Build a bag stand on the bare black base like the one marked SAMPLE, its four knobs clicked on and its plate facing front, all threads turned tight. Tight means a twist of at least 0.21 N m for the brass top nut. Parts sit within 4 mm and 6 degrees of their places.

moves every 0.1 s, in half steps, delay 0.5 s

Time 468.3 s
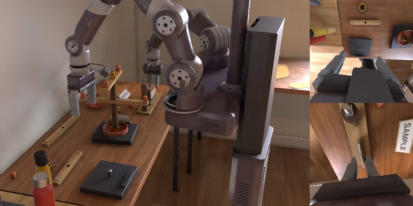C525 R497695713500600500403500526028e521588669 L438639539500600500540500592094e482530526

hold
R502500499
R502498499500500500472
hold
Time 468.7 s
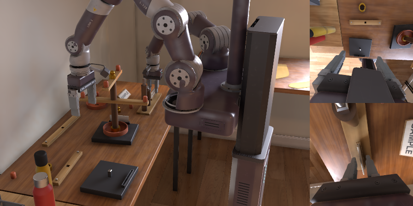C525 R496701713500600500403500526028e521595669 L438639539500600500540500592094e482530526

hold
hold
hold
hold
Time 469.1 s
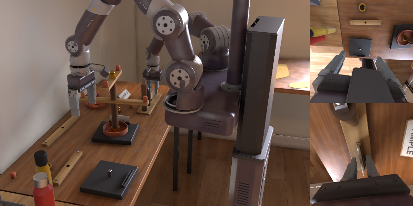C525 R496702713500600500403500526024e521596669 L438639539500600500540500592094e482530526

R500470496 L509492467500490500500
R504442489 L519484432500478500500
R510414460 L528478396500466500500
R519408427 L534474376500458500500
R528426394 L536472366500456500500
R533456372 L536472366500456500500
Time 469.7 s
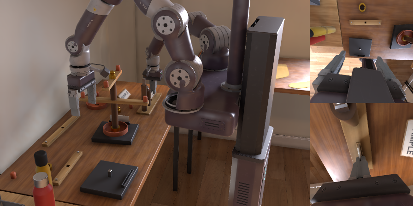C525 R496702713500600500403500526003e521596669 L438639539500600500540500592094e482530526

R533482363 L537472368497456499500
R533496363 L537472368497454499500
R535506362 L535472368497454499500
R536508361 L536472366497456499500
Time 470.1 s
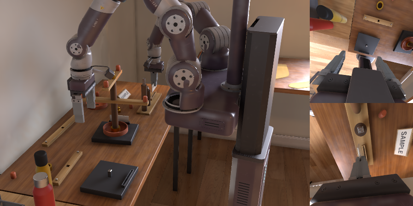C525 R499686704499600501404499526003e521577666 L444634518500600501515499599094e489526517

R536506359498502501500 L538472365497456499500
R534506360 L538472365497454499500
R532508361 L536474366497454499500
R528508358 L537476368498456496500
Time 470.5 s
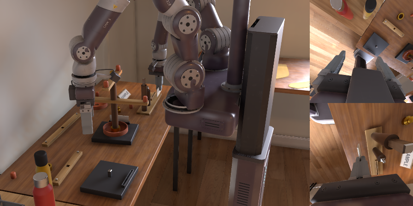C525 R505682676500600501404500526003e521561655 L451629491499600501483499599094e497523507

R518506359 L535480377498460496500
R506508358 L530486391497462499500
R494508357 L524498416497470499500
R485508359 L518506445497480499500
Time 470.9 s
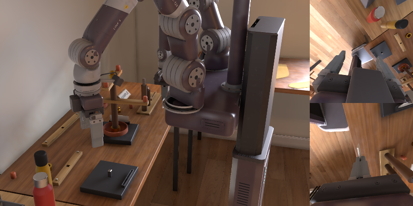C525 R512684648500600501404499527003e518557644 L458623463499600501453499588094e500523498

R473506362496502502500 L510506473
R461508366
R449508369 L503498501
R444506372496500500500
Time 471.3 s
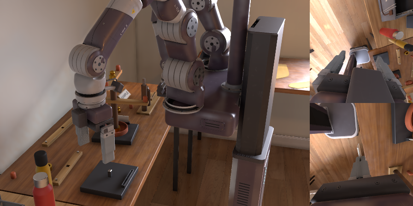C525 R515686619501600502404500527003e508558625 L464620440500600501430499572094e500526487

R439504372e509506407
R438506372496500500500e508512419
R434506374e509518430 L501498502
R434504374e515526438 Le500504500
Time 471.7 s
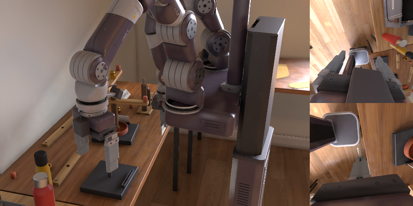C525 R508687591500600502404499528003e502560592 L465621434500600500426500568094e499527482

R433502372
R439508374498502501500
R443512383
R449514396
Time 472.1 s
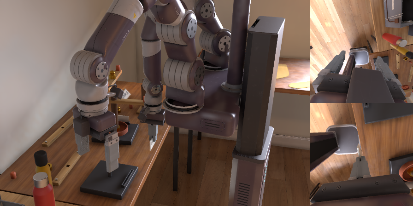C525 R496689565501600501404501528003e504562571 L465621434500600500426500568094e499527482

R464518424
R477520451
R489512476
R497504493
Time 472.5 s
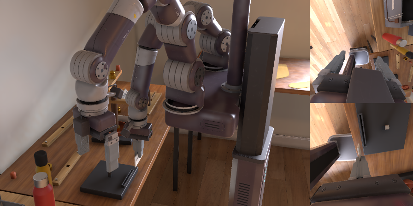C525 R483691539501600501404500529003e505568559 L465621434500600500426500568094e500528483

hold
hold
R500498500
hold
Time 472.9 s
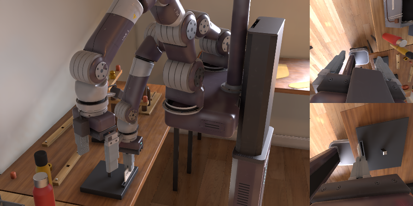C525 R476694525501600501404500529003e504578552 L465621434500600500426500568094e500527483

R501498502
L502496504
hold
hold
hold
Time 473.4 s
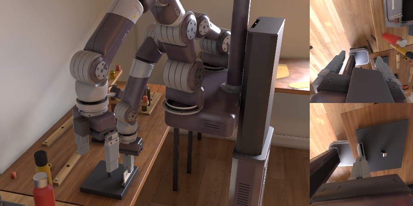C525 R476695525500600500404500529003e504579551 L465621434500600500426500568094e500528483

L503498501
hold
hold
hold
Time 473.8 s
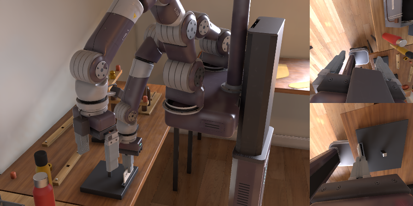C525 R476695525500600500404500529003e504579551 L465621434500600500426500568094e500527483

hold
hold
R502500504
hold
hold
R501498502
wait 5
R499500503503500501500
R496502506508500498500
R495504509510502498500
R497504508507502497500
R497504504
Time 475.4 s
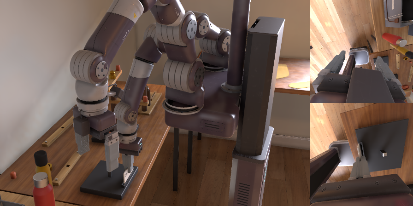C525 R476695525500600500404500529003e504579551 L465621434500600500426500568094e500527483

R501504502
R503506501
R502504499
R502504499498500501500
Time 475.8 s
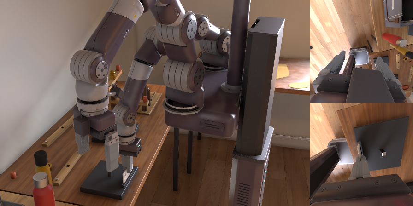C525 R475696526502600505405500530003e504581551 L465621434500600500426500568094e500527483

R502506499496500502500
R502508504495500503500
R501498502500500500500
R500498500502500499500
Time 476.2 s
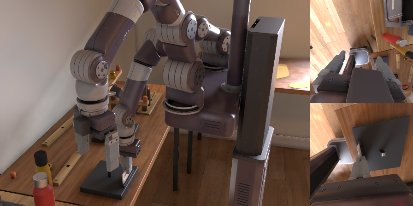C525 R474696526502600505405500530003e503582551 L466621435500600500426500568094e500527483

hold
hold
hold
R503498501
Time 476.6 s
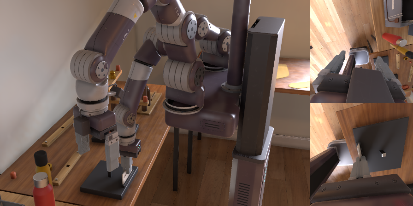C525 R475697526500600502405500530003e503582551 L466621435500600500426500568094e500527483

R503498501498500501500
R500498500496500502500
hold
hold
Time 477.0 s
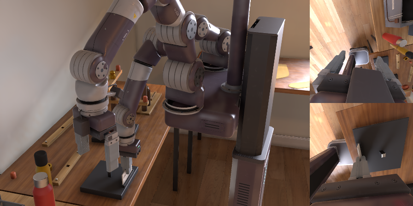C525 R474697526501600503405500530003e503582551 L465621434500600500426500568094e500527483

R501498502
hold
R503498501
R504498500
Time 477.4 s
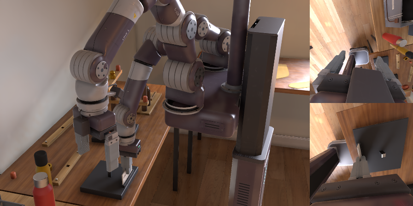C525 R474697526500600502405500530003e504581551 L465621434500600500426500568094e500527483

hold
hold
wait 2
R501502502497500499500
R501506502494500501500
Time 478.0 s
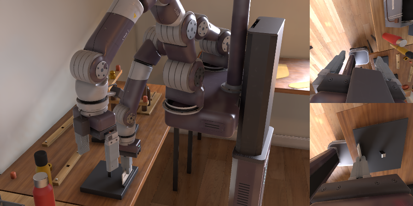C525 R474696526500600502405500530003e504581551 L465621434500600500426500568094e500527483

R502508504492500502500
R502510504
R501500502500500500500
R502500504500500500500
hold
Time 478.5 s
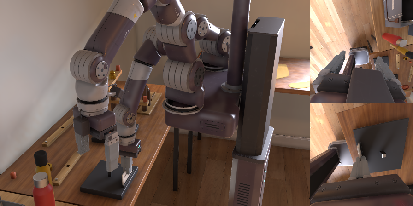C525 R474697526501600501405500530003e503581551 L465621434500600500426500568094e500527483

hold
hold
hold
R501492502496498502500
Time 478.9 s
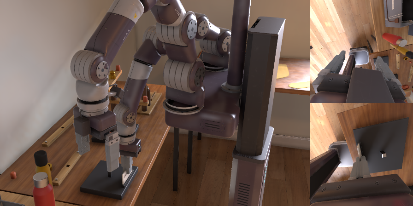C525 R474697526500600499405500530003e503581552 L466621434500600500426500568094e500527483

R501488502
R502486504
R504488503
R507492501
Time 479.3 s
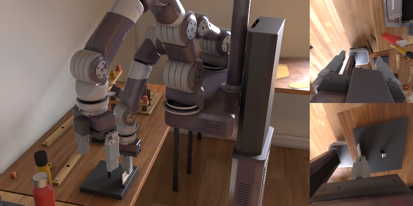C525 R475697526500600499405501530003e503581552 L465621435500600500426500568094e500527483

R511496499498500501500
R509498500
R505498502498500501500
hold
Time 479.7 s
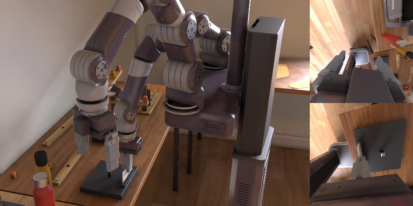C525 R474695526499600497404500529003e503579553 L465621434500600500426500568094e500527483

hold
hold
hold
hold
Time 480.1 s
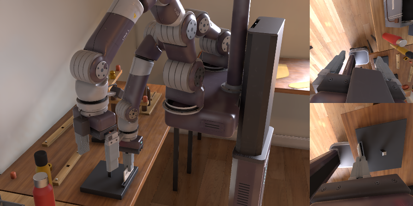C525 R476694526499600496404500529003e504577553 L465621434500600500426500568094e500527483

R500500500502500499500
R496504502508500498500
R495506503514500496500
R495506503515502495500
R496504502510502498500
R499504503
hold
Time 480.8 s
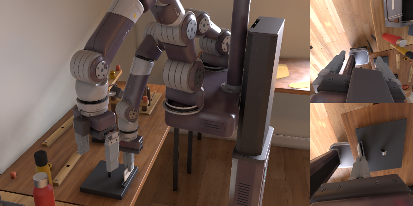C525 R476694526499600496404500529003e504577553 L465621434500600500426500568094e500527483

hold
hold
hold
hold
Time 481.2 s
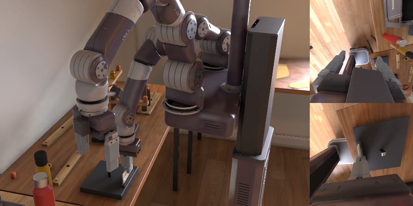C525 R475696526502600505405500530003e504581551 L465621434500600500426500568094e500527483

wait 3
R501498502500498500500
hold
R503502501
R503504501
R502502499
R499502498496500500500
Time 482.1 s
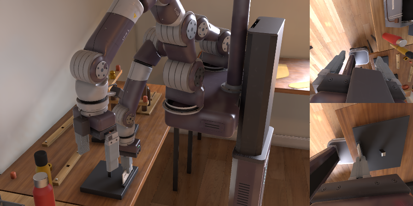C525 R475696526502600505405500530003e504582551 L465621434500600500426500568094e500527483

R500502500492500502500
R502504504493500503500
R502504504495500503500
R504508503
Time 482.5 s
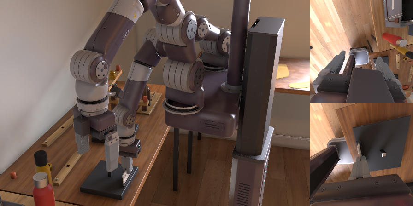C525 R475697526502600506404500529003e504582551 L465621434500600500426500568094e500527483

R503510501
R503510501
hold
R501500502
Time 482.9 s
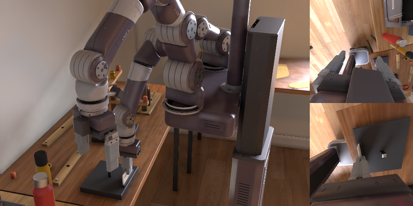C525 R475698526501600502404500529003e503582551 L465621434500600500426500568094e500527483

hold
hold
R501498502500500500511
hold
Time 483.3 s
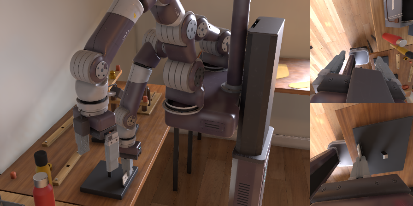C525 R475700526501600501404500529003e503584551 L465621434500600500426500568094e500527483

hold
hold
hold
hold
R501472502
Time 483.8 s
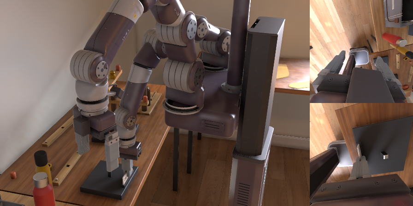C525 R475700526501600501404500529003e503584551 L465621434500600500426500568094e500527483

R502450504
R502460504501500502500e512472507 Le497502495
R503484501e516502510 Le498500496
Re517518512 Le496500497
Re516520515 Le498500496
Re516522515 Le500500496
